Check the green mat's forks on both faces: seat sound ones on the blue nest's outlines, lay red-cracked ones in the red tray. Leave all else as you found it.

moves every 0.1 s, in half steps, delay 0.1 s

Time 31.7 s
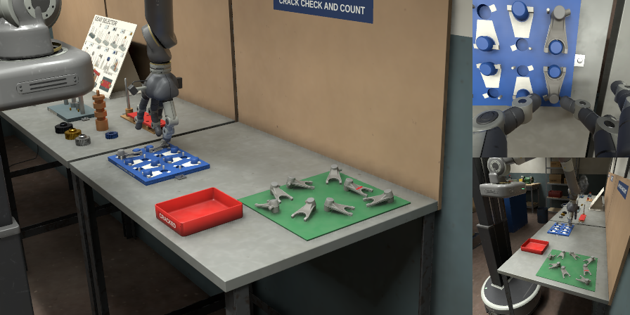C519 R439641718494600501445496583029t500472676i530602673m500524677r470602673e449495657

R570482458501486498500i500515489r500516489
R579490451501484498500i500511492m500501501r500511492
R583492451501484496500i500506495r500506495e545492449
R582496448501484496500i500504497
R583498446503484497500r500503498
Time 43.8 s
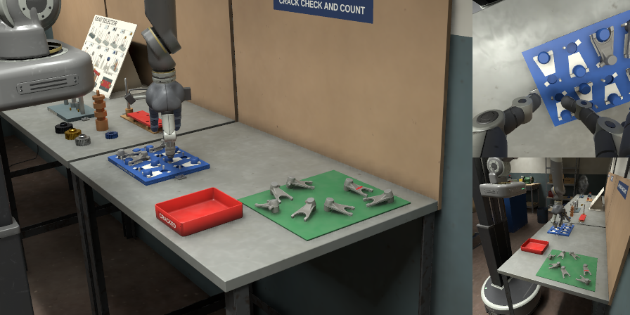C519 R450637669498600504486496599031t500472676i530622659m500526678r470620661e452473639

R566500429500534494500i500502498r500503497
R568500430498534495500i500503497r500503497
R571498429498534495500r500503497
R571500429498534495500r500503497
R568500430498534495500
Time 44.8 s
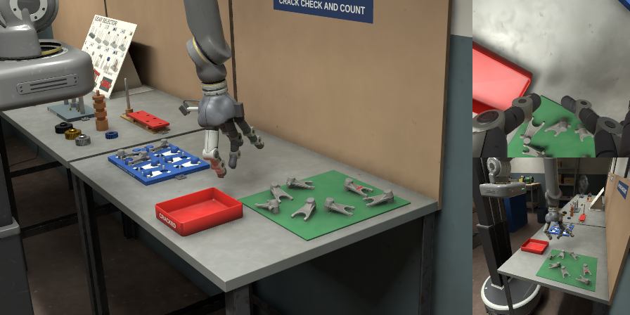C519 R489637629509600499550496586031t500472676i530622659m500526678r470619662e464471620

R570504431495534496500r500505496e532512446
R567506432497532497500
R560506440498532495500
R549508450496534494500r500502498
R534516468495530496500
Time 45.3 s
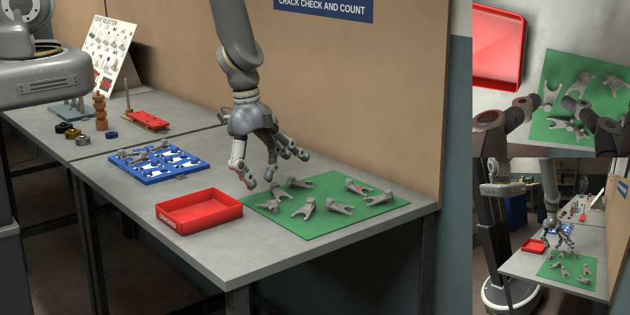C519 R508638610511599493575496566031t500472676i530622659m500526678r470623659e472475606

R522518483496524499500
R510512491498512499500
hold
hold
hold
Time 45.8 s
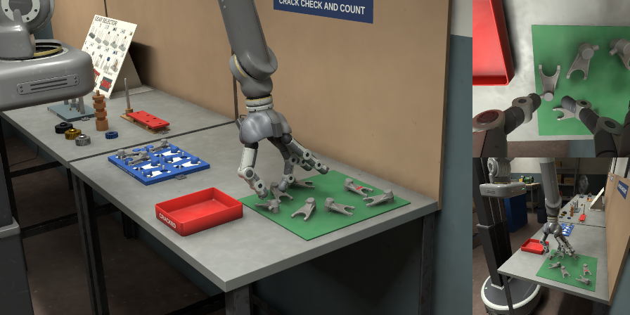C519 R513642605511599489586497551031t500472676i530622659m500526678r470623659e475479606

R501518498
R500536496
R500538500
R501532503501498498500
R500524500
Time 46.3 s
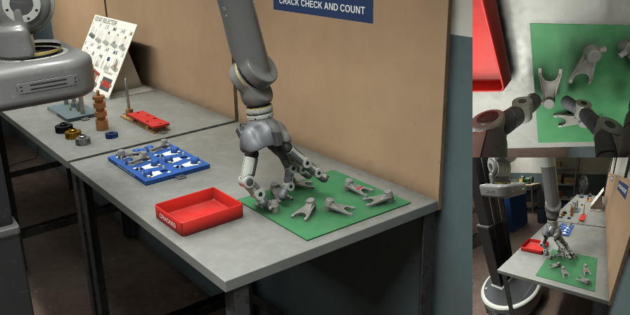C519 R513648604511599489586497552031t500472676i530622659m500526678r470623659e477484608

R500518500t500504500i500503497m500496500r500502498
R498508499t500512500m500488500
R494502498t500503499i500502498m500497499
R494502498t500505497i500500499m500493497r500499500
Rt500506496i500496503m500491495r500495504
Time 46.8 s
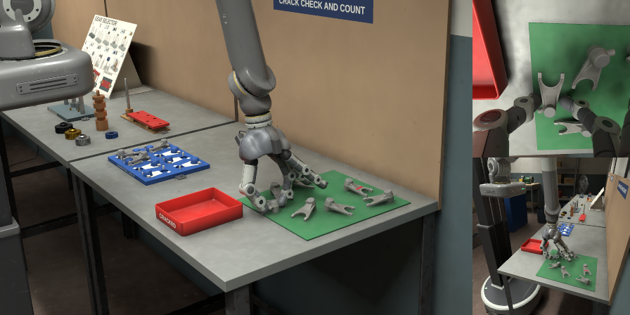C519 R512651604512599489585495552025t500474677i530621660m500522679r470622659e478487611

Rt500506497i500494505m500491496r500493506
Rt500508498i500494504m500491498r500494505
R502496501i500496503r500495503
R501484503498502499500i500496503m500493498r500495503
R499472502494504498500t500509498i500494504m500493498
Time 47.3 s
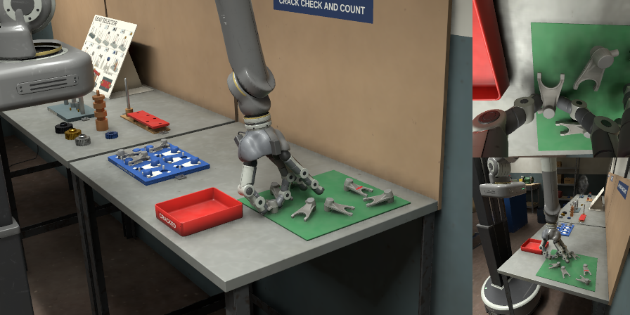C519 R512651604512599489585496552019t500475675i530612668m500517676r470611668e478488611

R494462504488508491500i500497502r500502499
R490458509484510487500m500492497e445478592
R486454514480512486500t500509497i500499500m500489496r500504497e435478597
R477450515476514484500e425482600
R471448519474516484500t500508498i500497501
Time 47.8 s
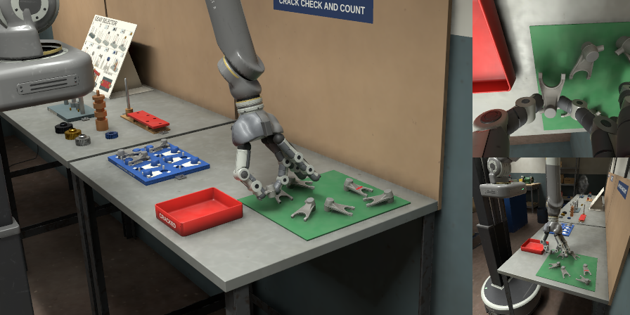C519 R510641606518595477589494546019t500477675i530607671m500519677r470606671e467482628

R465448525474516484500i500495503
R457450528472516483500i500494503m500488496
R454450529471516480500i500494503
R452452531471518480500
R449454532470518482500i500496502e429508550
